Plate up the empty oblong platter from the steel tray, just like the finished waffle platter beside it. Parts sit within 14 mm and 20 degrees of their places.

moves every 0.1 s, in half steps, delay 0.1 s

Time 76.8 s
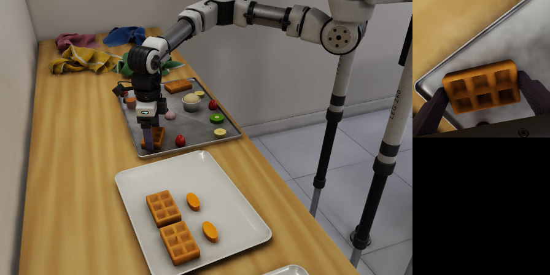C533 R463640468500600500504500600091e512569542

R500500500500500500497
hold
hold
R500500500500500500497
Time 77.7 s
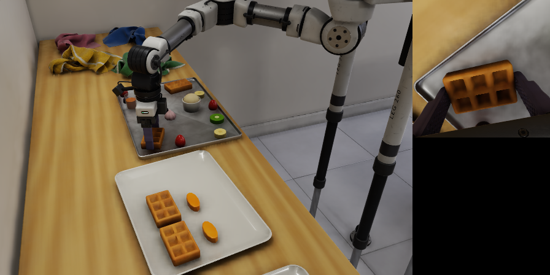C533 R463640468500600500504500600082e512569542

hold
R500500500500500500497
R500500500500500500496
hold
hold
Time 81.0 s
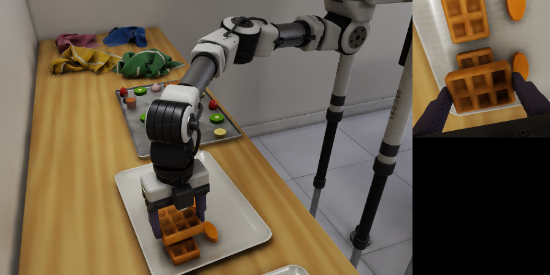C533 R489629374500600500591500542078e519568460

R500500500500500500500
R500500500
hold
R499502502
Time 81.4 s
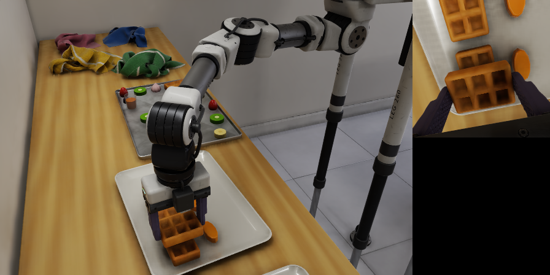C533 R489629374500600500591500542078e519568459

R497512500
R497524500
R499524502
R499514502500500500515
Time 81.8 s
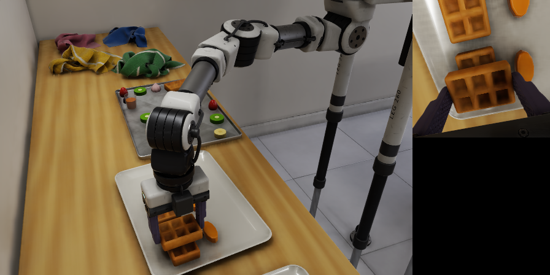C533 R488633375500600500591500542078e519569460

R500504500
hold
hold
hold
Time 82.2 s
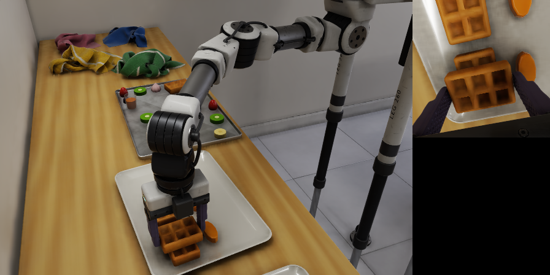C533 R488634375500600500591500542089e519570460

hold
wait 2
R500488500
R499472502
R497446510
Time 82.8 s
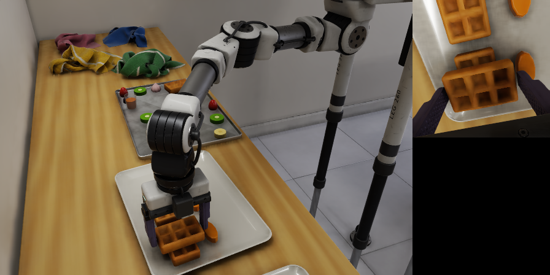C533 R488632374500600500591500542093e519569460

R497428525
R495426553500498500500
R494436581500498500504
R492454602500498500500
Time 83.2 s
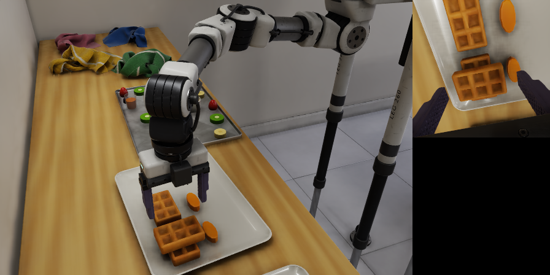C533 R488619382499600500590500543093e517562466

R490468611
R489480612501498498500e473482618
R490486615500496497500
R490492615
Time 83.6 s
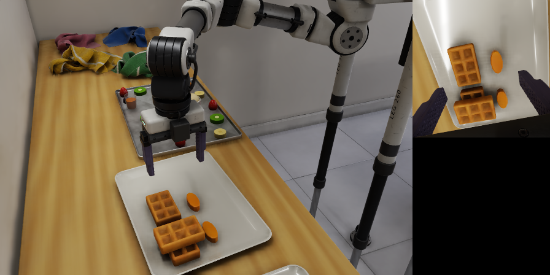C533 R486612404499600500590501544097e510555489

R488496617501498498500
R491500616501498498500
R491502616
R490504615500496500500
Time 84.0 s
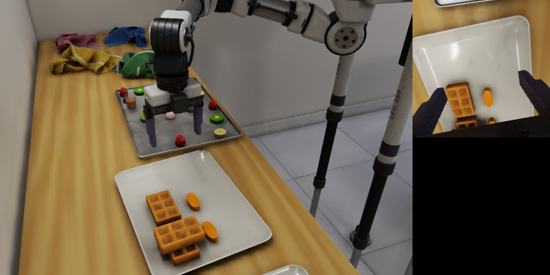C533 R484612431500600500589500546097e510552519

R490506615
R490508615
R490508615501498498500
R490510615e533512592
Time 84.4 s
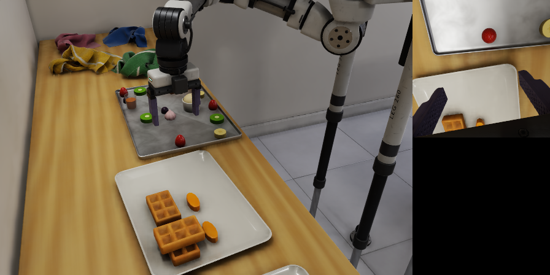C533 R482613452499600499588501547097e514551535

R491514614501496498500
R491516614
R491514614
R490514615502498501500
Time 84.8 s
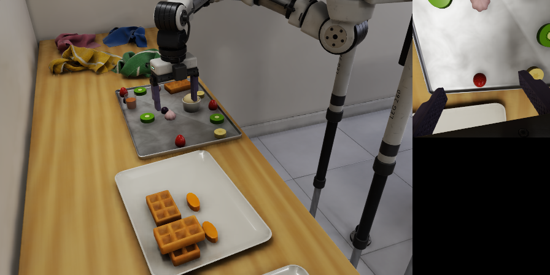C533 R480616479500600500587500549097e525554558

R490516615
R491520614501496498500
R491520614
R489522612500498500500e556524559
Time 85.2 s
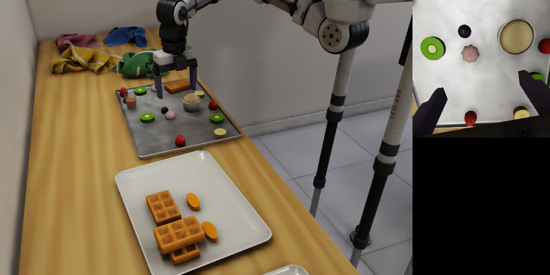C533 R478619499500600500586500551097e533555569

R491522614500498500500
R491524614
R491524614503498500500
R490526611502498501500
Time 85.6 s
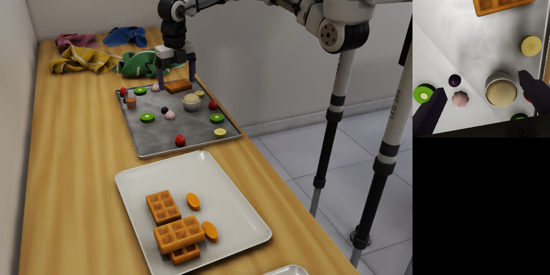C533 R477624523500600500585500552097e545560580

R491528609500498500500
R492530602500498500500
R492530587
R494524560502498501500
